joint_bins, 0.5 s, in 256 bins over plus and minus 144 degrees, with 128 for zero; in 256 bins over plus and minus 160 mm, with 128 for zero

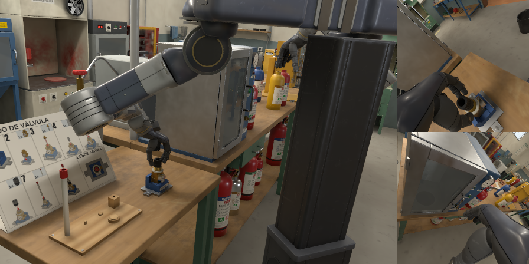R joints 62 78 -51 102 64 -98 25, 498 -319 454, 0 0 -100, 100 0 0, 96, tips 15 -12 123, 21 106 124, 4 106 125, -13 107 122, -28 104 102. L joints 71 58 -105 87 87 -50 -54, 440 215 115, 0 1 -100, -43 90 1, 36, tips 15 -21 124, 24 -72 125, 6 -72 125, -10 -39 65, -22 -39 59. Torso joints 802. Base. Camera -598 495 596, 88 -36 -32, -36 -93 8

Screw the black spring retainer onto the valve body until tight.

128 128 128 128 128 128 128 255 128 128 128 128 128 128 128 128 128 128 128 128 128 128 128 141 111 125 142 77 124 186 96 128 128 128 128 128 128 128 128 128 128 128 128 128 128 128 128 128 128 128
